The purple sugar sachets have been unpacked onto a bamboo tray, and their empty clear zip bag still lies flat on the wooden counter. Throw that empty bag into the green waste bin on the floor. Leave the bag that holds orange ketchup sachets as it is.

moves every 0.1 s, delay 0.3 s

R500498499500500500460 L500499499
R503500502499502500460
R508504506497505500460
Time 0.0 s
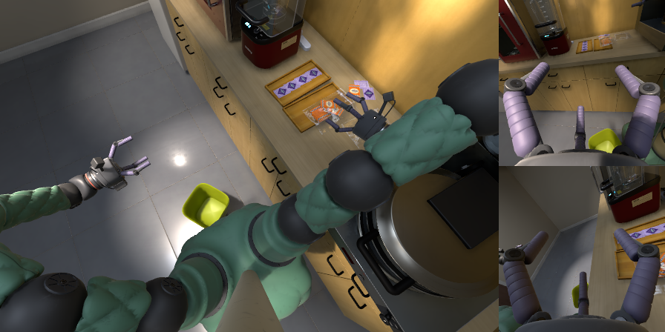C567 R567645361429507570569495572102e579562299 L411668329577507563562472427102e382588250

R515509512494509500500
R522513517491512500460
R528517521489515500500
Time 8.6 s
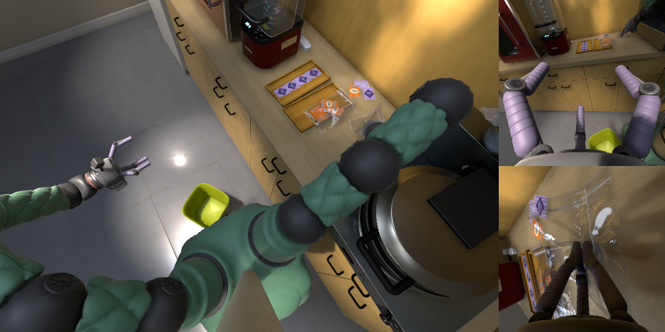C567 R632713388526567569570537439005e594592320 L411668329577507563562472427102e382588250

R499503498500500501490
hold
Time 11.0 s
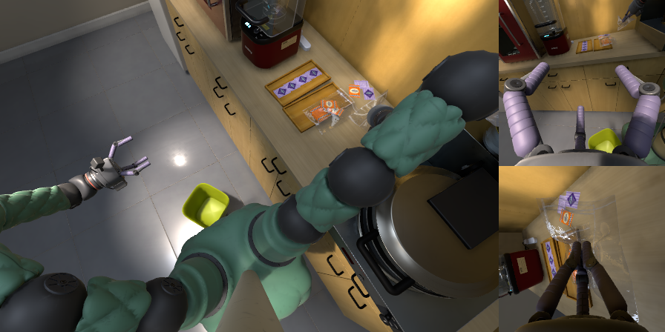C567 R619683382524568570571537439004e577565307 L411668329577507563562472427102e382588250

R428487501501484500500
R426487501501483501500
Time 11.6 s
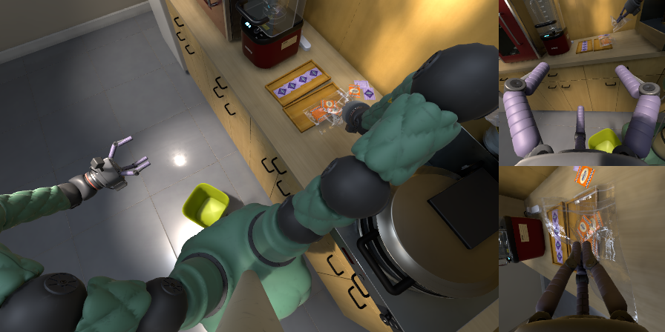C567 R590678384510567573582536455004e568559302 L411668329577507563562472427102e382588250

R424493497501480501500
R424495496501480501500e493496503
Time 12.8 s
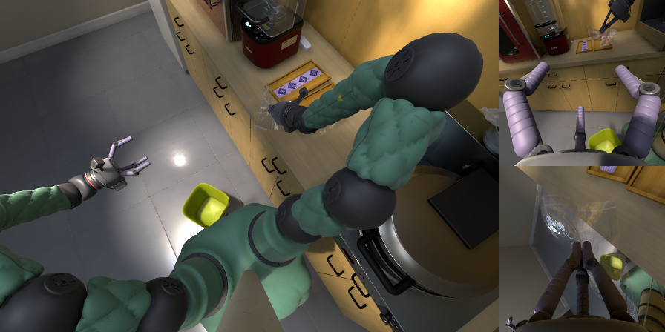C567 R517677379464567564592537513004e558557305 L411668329577507563562472427102e382587250

R440539479500481501500
R443543478500482500500
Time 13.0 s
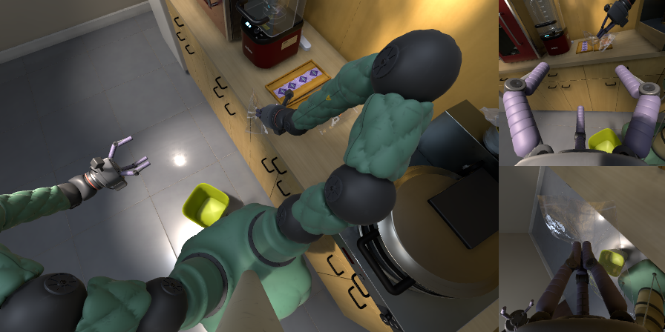C567 R506680377456567560590537524004e556560310 L411668329577507563562472427102e382587250

R448548477500483500500
R452551476501485500500
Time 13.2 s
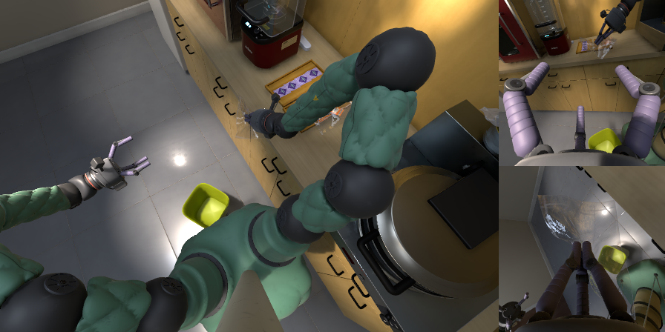C567 R495685374450567555587537534004e552564317 L411668329577507563562472427102e382587250

R456555475500486501500
R460557475500486501500
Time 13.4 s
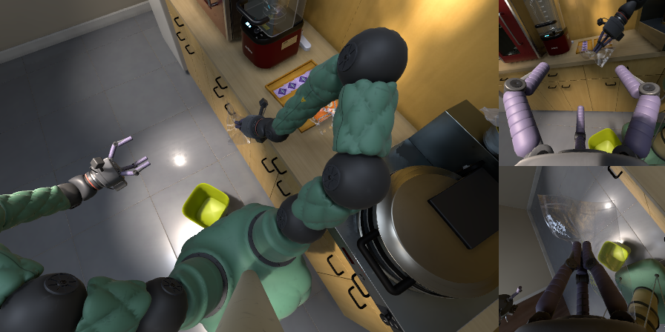C567 R486692370444567549583537542004e548570324 L411668329577507563562472427102e382587250

R463559475500487501500
R466561475500487501500
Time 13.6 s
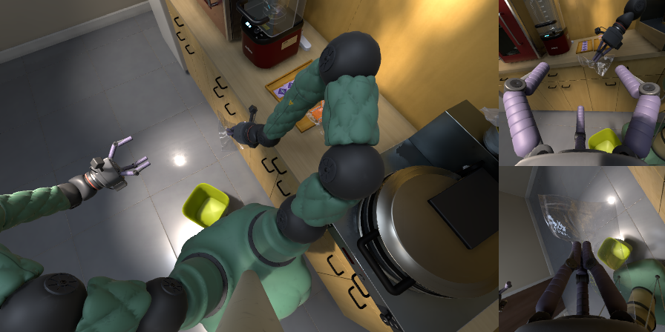C567 R478700367440567544579537550004e543577331 L411668329577507563562472427102e383587250

R468562474500488500500
R470563474500488500500e471567525
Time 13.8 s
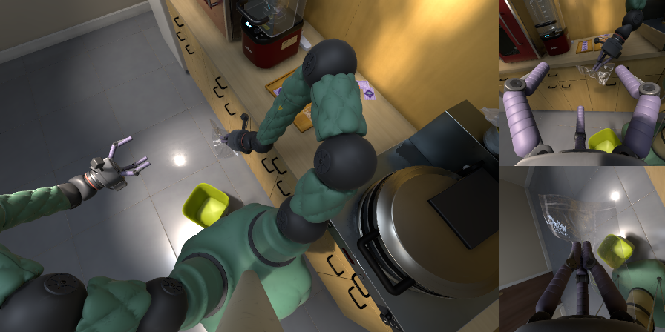C567 R471709363437567540574537556004e538586337 L412668329577507563562472427102e383587250

R472564474501489500500
R474565474500489500500
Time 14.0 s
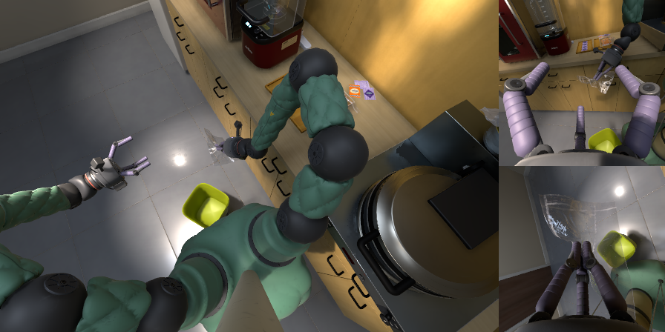C567 R464722358433566534569538562004e531601344 L412668328577507563562472427102e383587250

R475564475500490500500
R477564475500490500500
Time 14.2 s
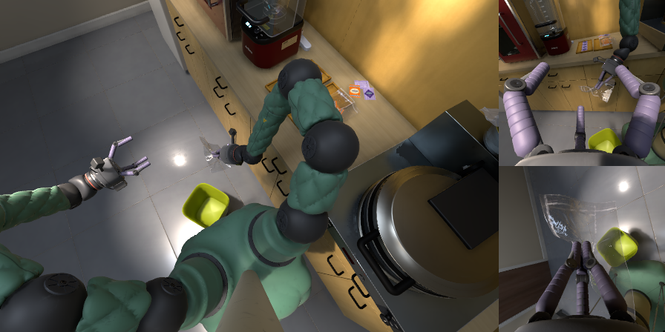C567 R459732354431566529565537567004e526611348 L412667328577507563562472427102e383587250

R478565474500490500500
R479565474500490500500
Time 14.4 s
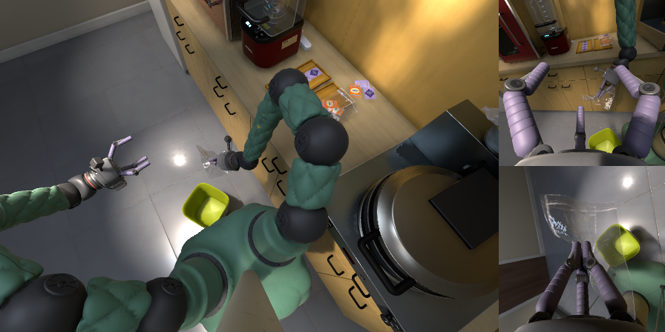C568 R454742350429566525560537570004e522622350 L412667328577507563562472427102e383587249

R479565475500490500500
R480565476501491500500
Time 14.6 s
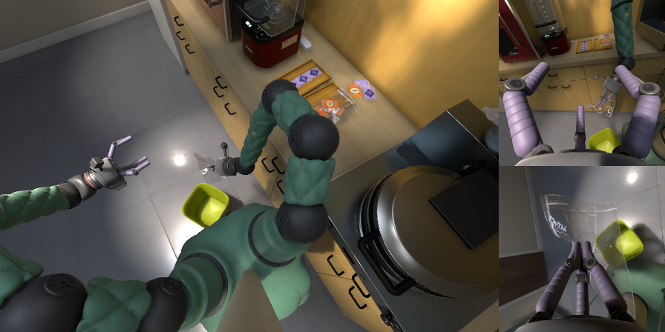C568 R451750347428566522557538573004e520627350 L412667328577507563562472427102e383587249

R481566476501491500500
R481566475500491500500
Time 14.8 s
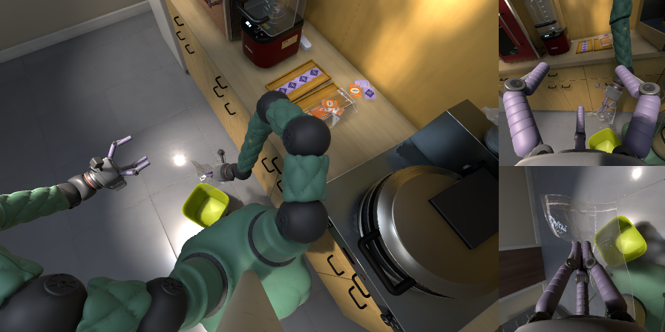C567 R448761343427566518553538576004e517639350 L412667328577507563562472427102e383587249

R481565476500491500500
R481564477500491500500
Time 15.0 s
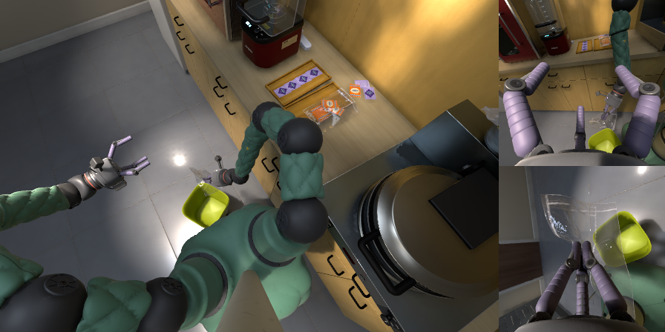C567 R443774338426566513548538580004e513655347 L412667328577507563562472427102e383587249

R482560479500492500500
R484554481500492500500
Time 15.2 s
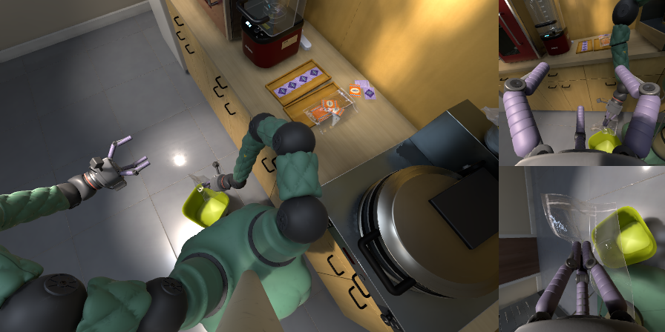C567 R441783335425566510544537581004e512661346 L412667328577507563562472427102e383587249

R487544484500494500500
R490535487501495500500
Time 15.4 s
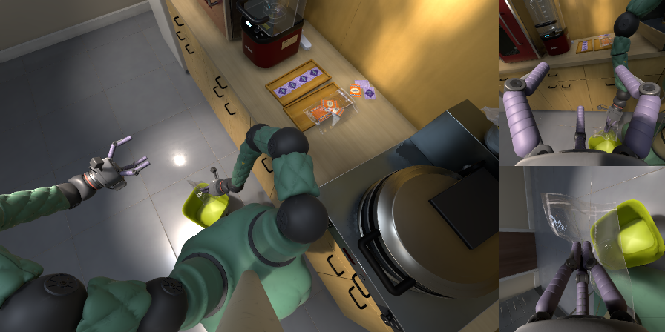C567 R437796330425566505539538584004e508676340 L412667328577507563562472427102e383587249

R493525490
R495518493501498499500
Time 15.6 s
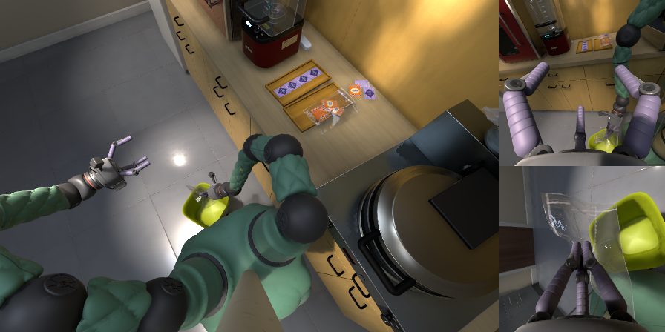C567 R435803328424565503536538585004e507681338 L412667328577507563562472427102e383587249

R497510496500499500500
R499504498500499500500
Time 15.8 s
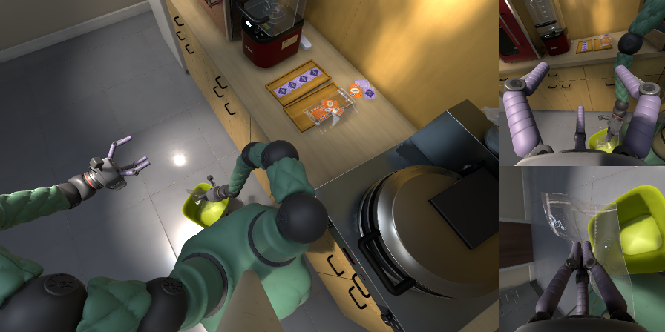C567 R433810326424565500533538586004e505687335 L412667328577507563562472427102e383587249

R500500499
hold
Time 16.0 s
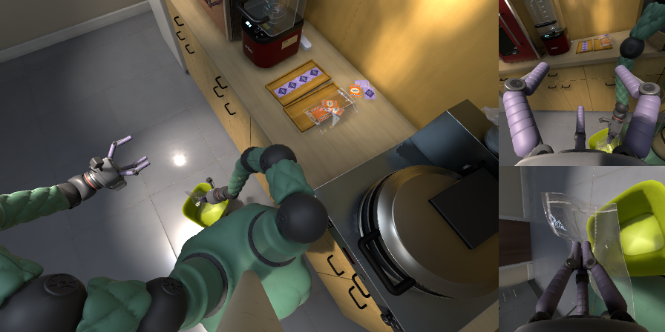C567 R432813324424565500532538587004e505691332 L412667328577507563562472427102e383587250

hold
hold
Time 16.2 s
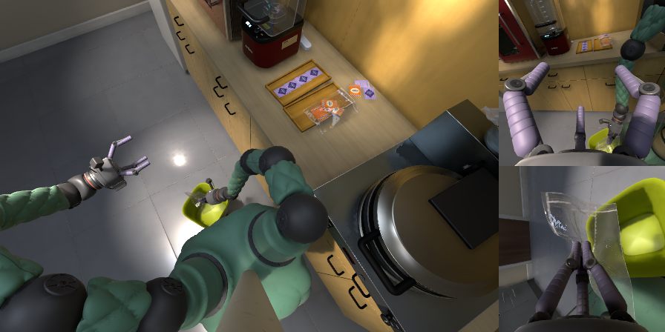C567 R431815324424565499531538587004e504692331 L412667328577507563562472427102e383587250

hold
hold
R501499501
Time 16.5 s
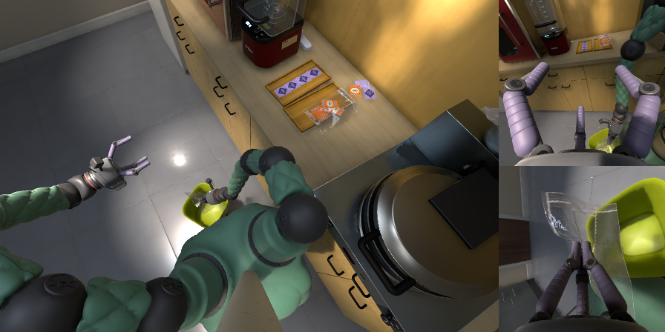C567 R431815324424566499531538587004e504692331 L412667328577507563562472427102e383587250

hold
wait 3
R501499499 L501500499
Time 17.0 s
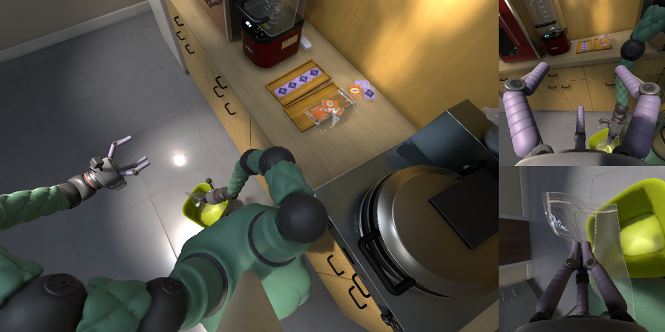C567 R431815324424565499531538587004e504692331 L412667328577507563562472427102e383587250

R501504499 L501504499
R501510499e499512500 L501511499e498513502
R501519500e499521500 L502518500e498521502
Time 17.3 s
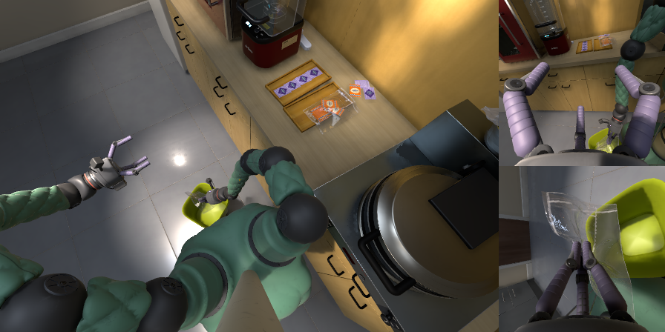C567 R431815324424566499531538587004e504692331 L412667328577507563562472427102e383587250

R501526500e499528500 L502526500e499528502
R500530500e500532497 L502530500e498532503
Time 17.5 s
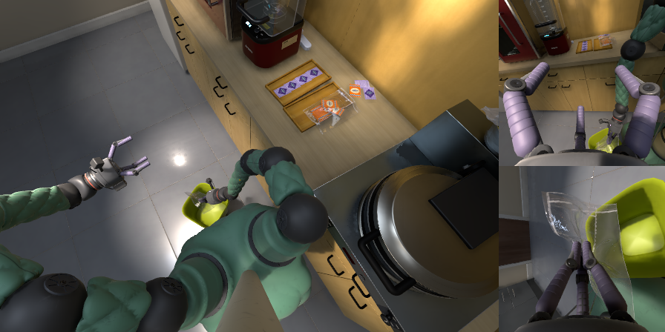C567 R431816324424565499531538587004e504692331 L412668328577507563562472427102e383587250

R500530500e499532497 L501530500e498533502
R500530500e500532497 L501530499e498533502
